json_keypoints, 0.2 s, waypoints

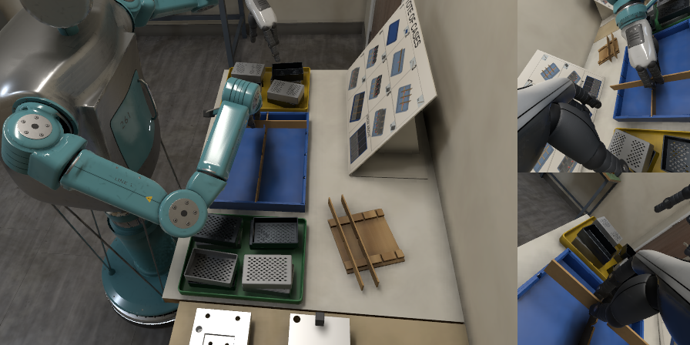R 425 82 72, 5 7 -100, 0 100 7, 0, tips 16 39 124, 22 53 126, 4 53 125. L 450 243 191, 0 0 -100, -64 76 0, 72, tips 15 12 123, 16 -105 124, 6 -44 74. Base. Camera 593 -716 826, -13 63 -76, 99 11 -8
{"right": {"points": [419.9, 72.6, 191.8, 425.4, 71.5, 71.6, 425.4, 91.5, 73.0], "thumb": [15.6, 39.2, 124.1], "index": [21.5, 53.0, 125.6], "middle": [4.5, 53.2, 125.2]}, "left": {"points": [450.0, 242.4, 310.6, 420.8, 277.8, 190.6, 480.1, 207.4, 190.7], "thumb": [15.3, 12.3, 123.0], "index": [15.7, -105.5, 123.8], "middle": [6.1, -43.8, 74.0]}, "base": [0.0, 0.0, 0.000]}

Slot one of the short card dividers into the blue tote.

{"right": {"points": [419.3, 73.1, 181.7, 426.2, 72.5, 61.5, 425.9, 92.4, 63.1], "thumb": [16.3, 47.0, 121.3], "index": [21.0, 48.2, 123.8], "middle": [4.7, 50.5, 124.4]}, "left": {"points": [450.0, 242.4, 310.6, 420.9, 277.6, 190.6, 480.0, 207.5, 190.7], "thumb": [15.2, 12.0, 123.1], "index": [15.8, -105.7, 124.2], "middle": [6.1, -43.8, 73.9]}, "base": [0.2, 0.1, 0.000]}
